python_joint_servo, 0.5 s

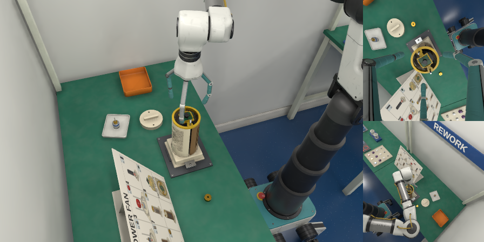R joints 74 51 -81 125 79 -93 -49, 483 -173 271, 1 0 -100, -53 85 -1, 114, tips 0 -63 199, 55 32 200, -55 31 200. Torso joints 534. Base. Camera 701 428 979, -20 -60 -78, -96 29 3
arm.servo_j([1.284, 0.882, -1.413, 2.177, 1.371, -1.624, -0.856])
arm.gripper.move(0.114)
arm.move_thumb(0.000, -0.063, 0.199)
arm.move_index(0.055, 0.032, 0.200)
arm.move_middle(-0.055, 0.031, 0.200)
torso.move(0.534)
base.move(0.000, 0.000, 0.000)

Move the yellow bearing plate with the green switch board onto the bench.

arm.servo_j([1.267, 0.871, -1.423, 2.169, 1.361, -1.614, -0.861])
arm.move_index(0.054, 0.032, 0.199)
arm.move_middle(-0.055, 0.032, 0.199)
